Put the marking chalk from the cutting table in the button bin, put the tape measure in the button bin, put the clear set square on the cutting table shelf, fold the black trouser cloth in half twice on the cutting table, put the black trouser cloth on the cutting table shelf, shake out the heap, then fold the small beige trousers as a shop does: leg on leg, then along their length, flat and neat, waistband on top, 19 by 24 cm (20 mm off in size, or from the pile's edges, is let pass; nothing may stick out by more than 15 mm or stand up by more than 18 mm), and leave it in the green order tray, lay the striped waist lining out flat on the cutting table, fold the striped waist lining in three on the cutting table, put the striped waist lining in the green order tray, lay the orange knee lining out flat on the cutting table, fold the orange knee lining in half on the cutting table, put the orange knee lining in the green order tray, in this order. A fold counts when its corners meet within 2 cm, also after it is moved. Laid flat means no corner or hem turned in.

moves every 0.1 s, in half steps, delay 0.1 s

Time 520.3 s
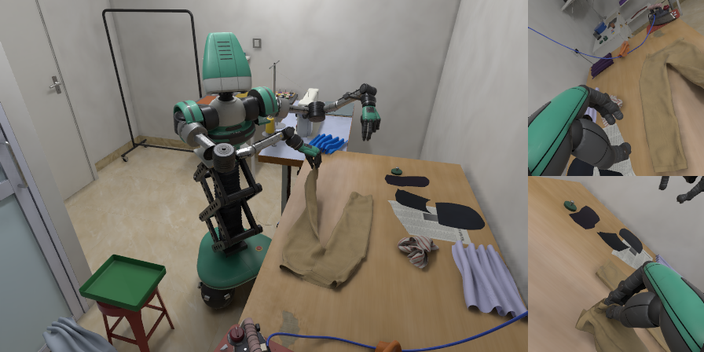C530 R558688596518598498598482487000t514540626i523551626m507552627r490543556l478542551e456650550 L613648594499598482508518598035t515478624i523429626m506428625r490460566l478461559e569649677

R499480494e502474496
hold
hold
hold
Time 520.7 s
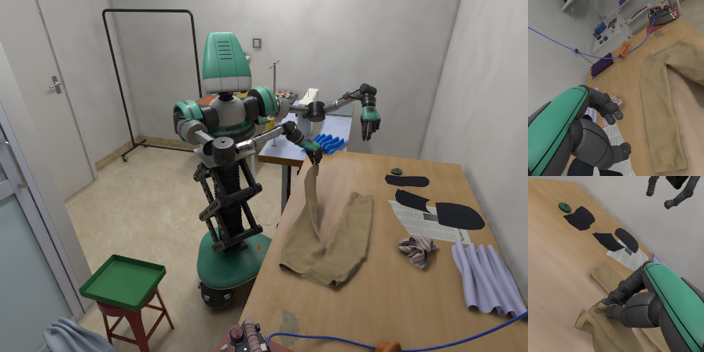C530 R558683595517599498597483486000t514540626i523551626m507552627r490543556l478542551e456644549 L613648594499598482508518598035t515478624i523429626m506428625r490460566l478461559e569649677

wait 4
R494508503500498500500
R488518503500494502500
R482530502500490504500
R478538502501488506500
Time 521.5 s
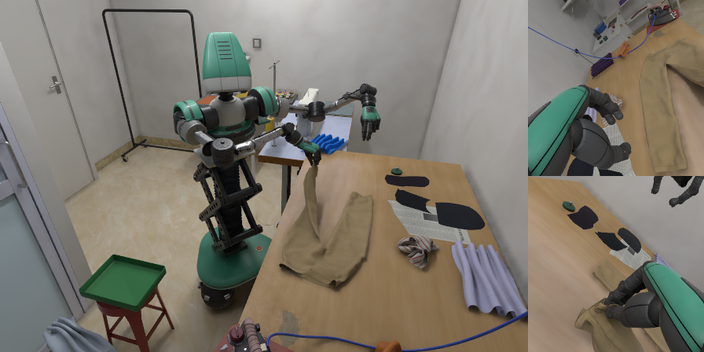C530 R556686595516599498598484488000t514540626i523551626m507552627r490543556l478542551e455645548 L613648594499598482508518598035t515478624i523429626m506428625r490460566l478461559e569649677

R476542505501486506500
R476542505501486506500
R478542504500486504500
R485542506500488504500
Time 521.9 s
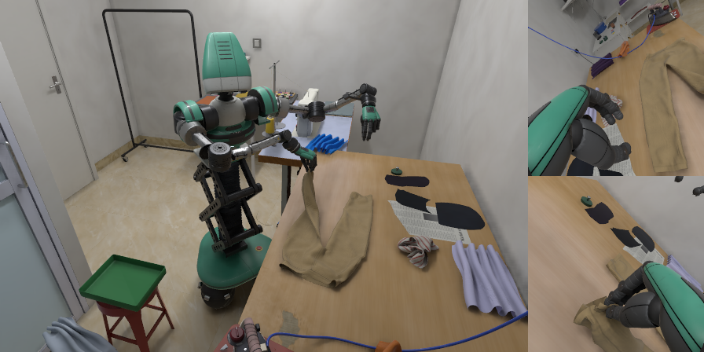C530 R551695596512599500599488498000t514540626i523551626m507552627r490543556l478542551e452649546 L613648594499598482508518598035t515478624i523429626m506428625r490460566l478461559e569649677

R497544508498490504500e503510506
R509544511e511510513
R515546512500496502500e514518517
R517544512500496502500e510534521
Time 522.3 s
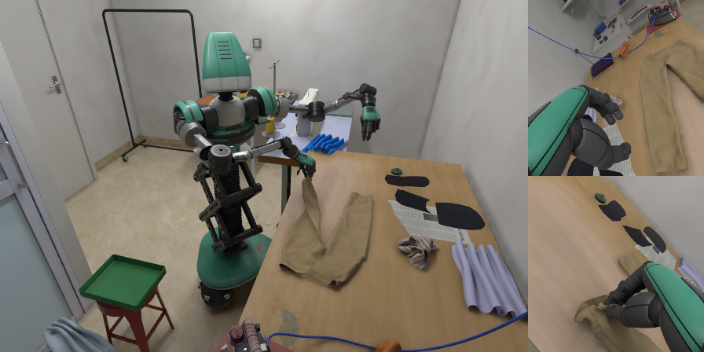C530 R551705598509600500599491504000t514540626i523551626m507552627r490543556l478542551e452652547 L613648594499598482508518598035t515478624i523429626m506428625r490460566l478461559e569648677

R529530507500498500500e513538529
R540518500502502496500
R546512499501504494500
R546512501499504494500
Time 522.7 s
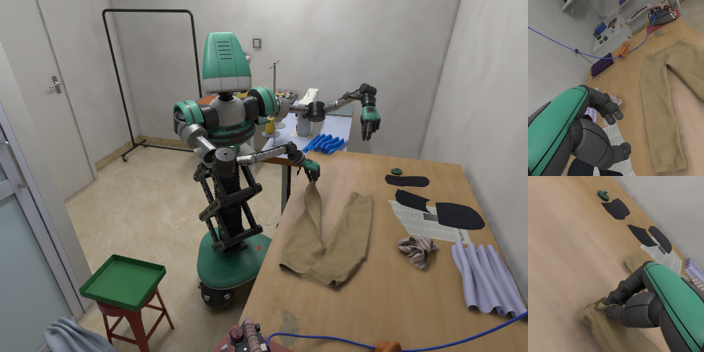C530 R558711599510599501599490505000t514540626i523551626m507552627r490543556l478542551e455659553 L613648594499598482508518598035t515478624i523429626m506428625r490460566l478461559e569648677

R546512499499504494500
R546514497501504492500
R546514493501506486500
R543516489500508482500
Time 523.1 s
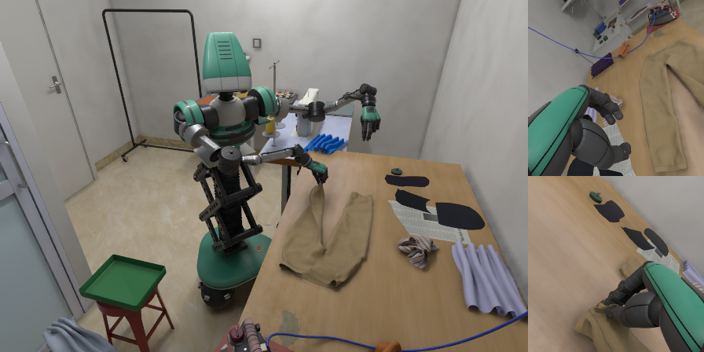C530 R568714598515599501599485502000t514540626i523551626m507552627r490543556l478542551e460660559 L613648594499598482508518598035t515478624i523429626m506428625r490460566l478461559e569649677

R541516488500508482500
R541516488500506482500
R535514490499506486500
R523510494499504490500
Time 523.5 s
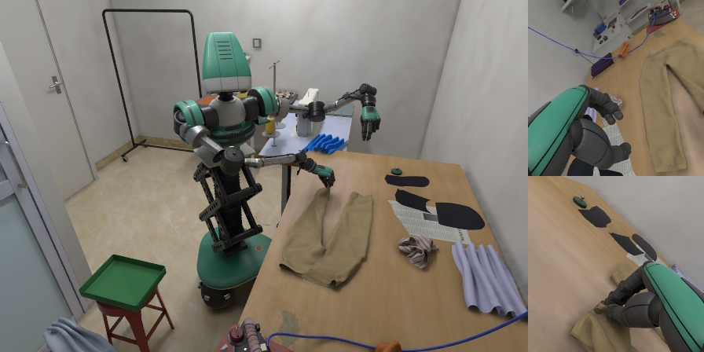C530 R577717596527596500596473497000t514540626i523551626m507552627r490543556l478542551e462664565 L613648594499598482508518598035t515478624i523429626m506428625r490460566l478461559e569649677

R512504497499502494500
hold
hold
R500500500500500498500
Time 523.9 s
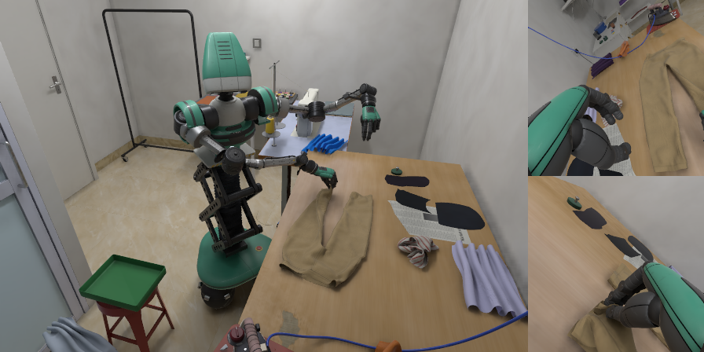C530 R580718595530595499595470496000t514540626i523551626m507552627r490543556l478542551e463665568 L613648594499598482508518598035t515478624i523429626m506428625r490460566l478461559e569649677

R500500500
hold
hold
Rt503523490i498492496m499490493r500499502l500499501
Rt502498497i501511501m500509497r500498505l501498505
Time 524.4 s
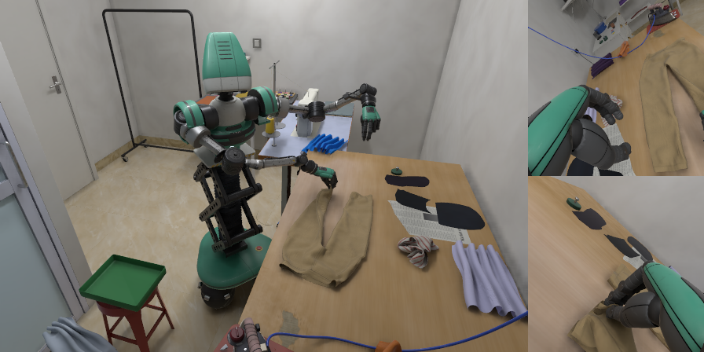C530 R580718595531595499595469496000t514540626i523551626m507552627r490543556l478542551e463666568 L613648594499598482508518598035t515478624i523429626m506428625r490460566l478461559e569649677

Rt501480499i501521500m500520498r500496507l501498508
Rt501475500i500520500m499518499r500498508
Rt500478500i500517498m499517500r500499505
Rt500491500i500507499m500508500r500501503l500500502
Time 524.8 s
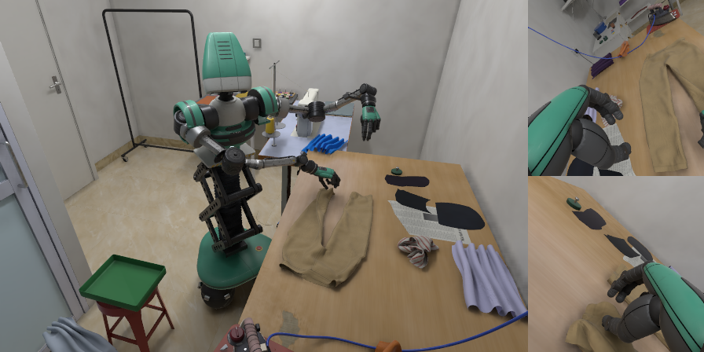C530 R580718595531595499595469496033t515522625i524571626m506570625r490540564l479539558e463666568 L613648594499598482508518598035t515478624i523429626m506428625r490460566l478461559e569649677

Rt500499500m500504500
Rr500500501
hold
hold
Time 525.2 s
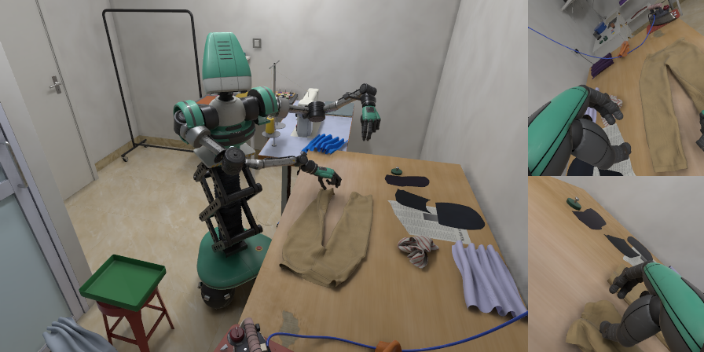C530 R580718595531595499595469496042t515518625i524575625m506576625r490540566l479539560e463666568 L613648594499598482508518598035t515478624i523429626m506428625r490460566l478461559e569649677

R500498500
hold
hold
R498498500
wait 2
R500498500
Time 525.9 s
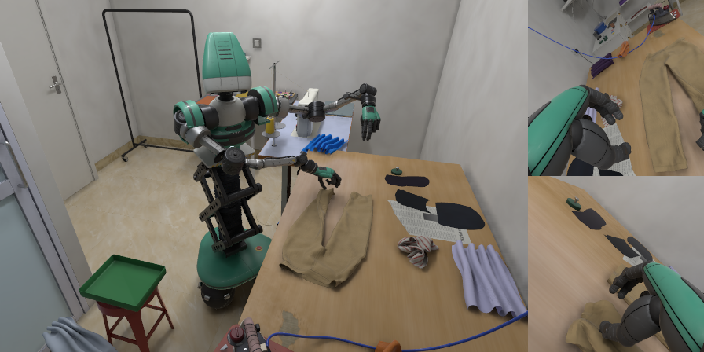C530 R580718595531595499595469496042t515519625i524575625m506576625r490540566l479539560e463666567 L613648594499598482508518598035t515478624i523429626m506428625r490460566l478461559e569649677

hold
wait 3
R496482500500502502500
R492462499500504504500
R486442497500504504500e499472474
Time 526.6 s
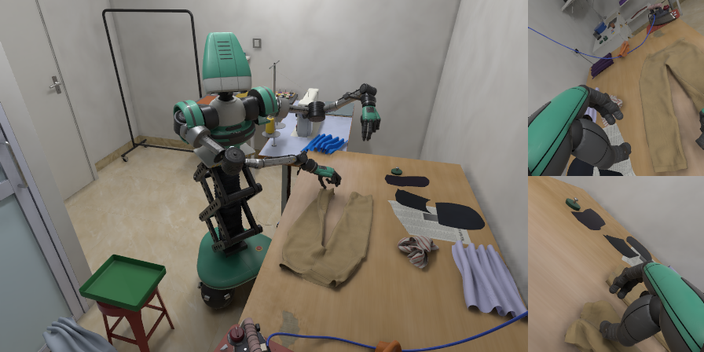C530 R580717595531595499595469495042t515519625i524575625m506576625r490540566l479539560e463665567 L613648594499598482508518598035t515478624i523429626m506428625r490460566l478461559e569649677

R477432494501506506500e494466466
R462436484500508504500e481476458
R447448475500510502500e469486451
R441454472500512502500
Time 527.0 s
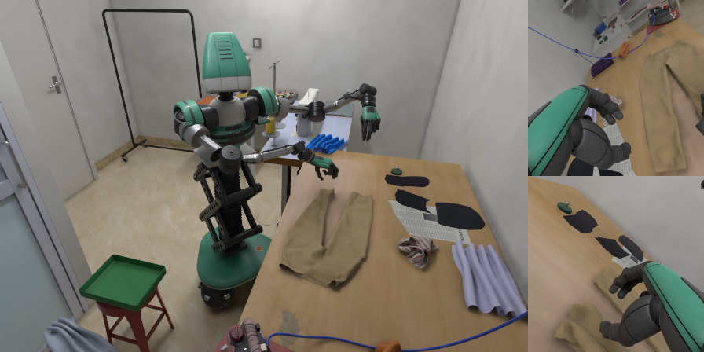C530 R573703593528596497596472490042t515519625i524575625m506576625r490540566l479539560e461660560 L613648594499598482508518598035t515478624i523429626m506428625r490460566l478461559e569648677

R439454472500512502500
R439452470500512502500
R441456472500512504500
R451464477500510504500
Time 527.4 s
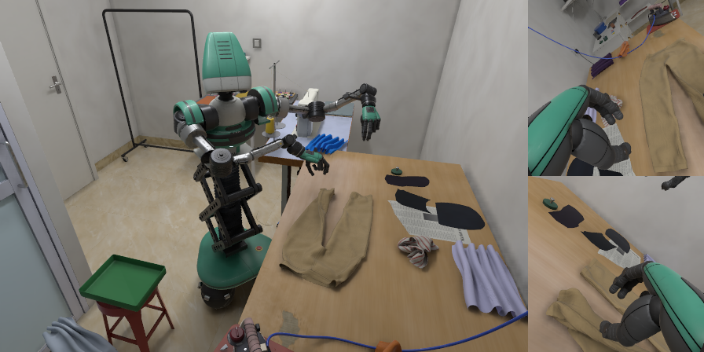C530 R560693587527596495594473481042t515519625i524575625m506576625r490540566l479539560e452658550 L613648594499598482508518598035t515478624i523429626m506428625r490460566l478461559e569648677

R464474484500506502500e479486476
R481486492
R494496497
hold
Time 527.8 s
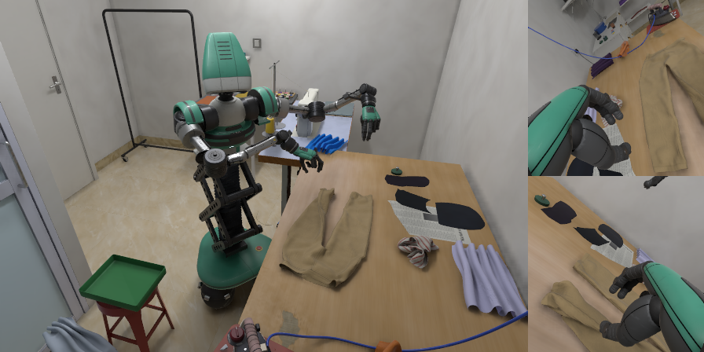C530 R554688584525597494594474478042t515519625i524575625m506576625r490540566l479539560e447656545 L612648594499598482508518598035t515478624i523429626m506428625r490460566l478461559e569649677

hold
R500510498500498502500t500503500i500498500m500498500
R499520494501494506500t500509500i500492500m500492500
R499534488501488508500t500513500i500488500m500488500
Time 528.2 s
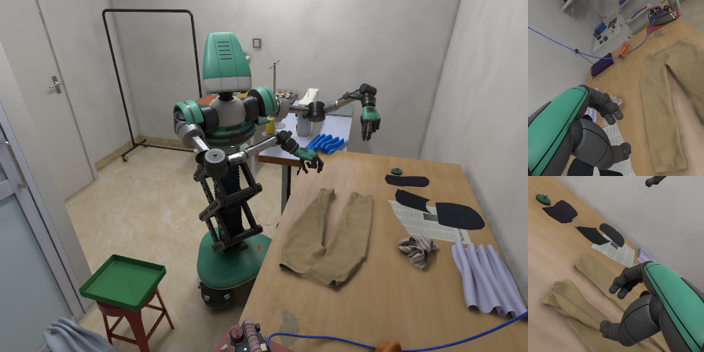C530 R554690584524597495595475479040t516520625i524574625m506575625r490540566l479539560e447656545 L613648594499598482508518598035t515478624i523429626m506428625r490460566l478461559e569649677

R501544486501484510500t499512500i500488500m500488500
R501550486499482512500t500510500i500489500m500489500
R501548488499482512500t500507498i499497499m500497499r500500499l500500499
R499546488501482510500t500501500i500498500m500499500r499500500l501500500
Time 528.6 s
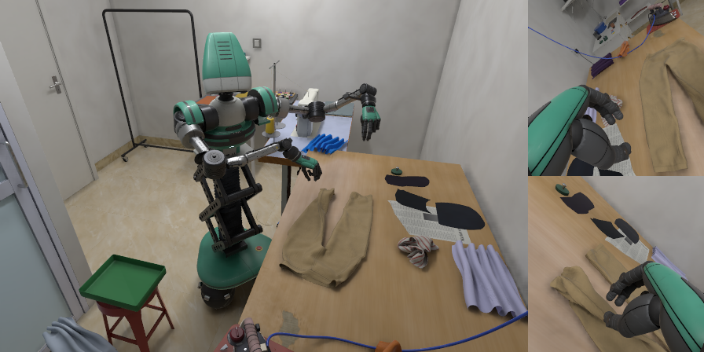C530 R553699581517599497598483490012t515534625i524560625m506560625r490540566l479539560e446657544 L613648594499598482508518598035t515478624i523429626m506428625r490460566l478461559e569649677

R499548486501482510500t500503499i499498500m500498500
R499548486501482512500t501513496i499492498m500492498r500500498l500500499
R501548488501482512500t500501500i500498500m500497500r501500500l500499500e509498505
R501548488501484510500t500507498i500496499m500497499r500500499l500500499
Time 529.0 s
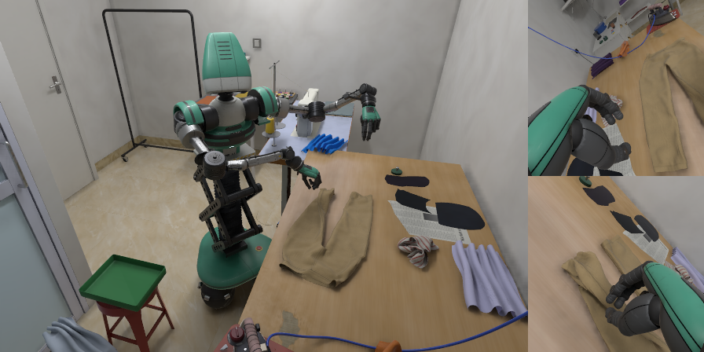C530 R553709578508600500600492503000t516542622i523555624m506556624r490540565l479539559e446658545 L613648594499598482508518598035t515478624i523429626m506428625r490460566l478461559e569649677

R501548488499488508500t499493502i501502501m500502501r500500501l500500501
R501548494498492504500
R502548498m500502501
R502540500t500498501
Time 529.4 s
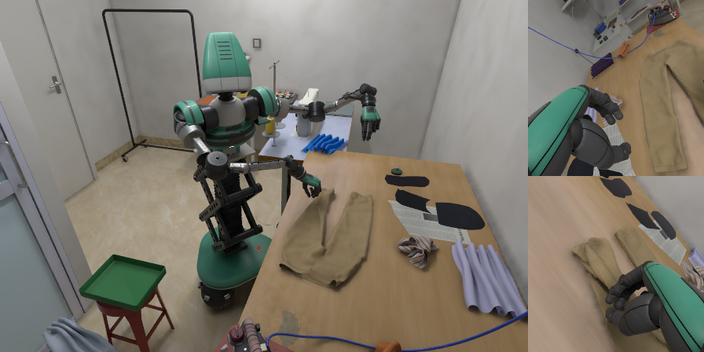C530 R553720576503600500599497511004t515537624i524556625m506557625r490540566l478539560e448660547 L613648594499598482508518598035t515478624i523429626m506428625r490460566l478461559e569649677

R502528500
R502514500
hold
hold
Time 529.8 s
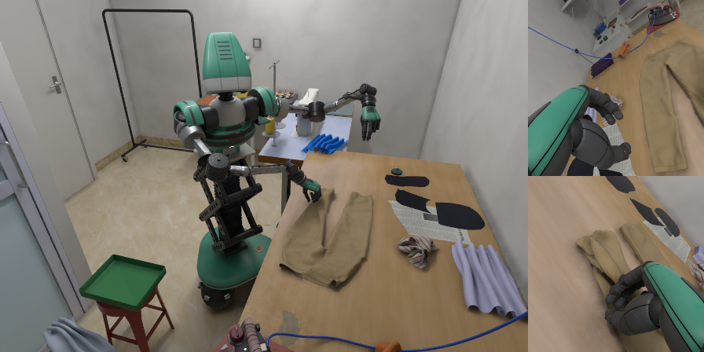C530 R554725576503600500599497511006t515536624i524557625m506558625r490540566l478539560e448663549 L613648594499598482508518598035t515478624i523429626m506428625r490460566l478461559e569649677

hold
R504500502
R508500501
R514502503
R518502502
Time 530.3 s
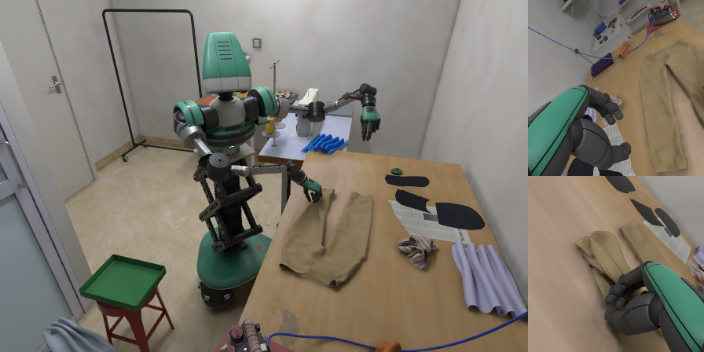C530 R554725576504600500599496511006t515536624i524557625m506558625r490540566l478539560e449663549 L613648594499598482508518598035t515478624i523429626m506428625r490460566l478461559e569649677

R520502502
R520502502
R516502502
R512500503
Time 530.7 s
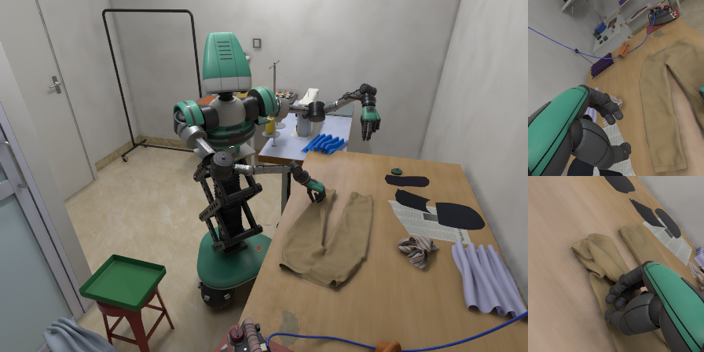C530 R559726577503600500599497511006t515536624i524557625m506558625r490540566l478539560e452663552 L613648594499598482508518598035t515478624i523429626m506428625r490460566l478461559e569649677

hold
R502500500
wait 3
R500502500
hold
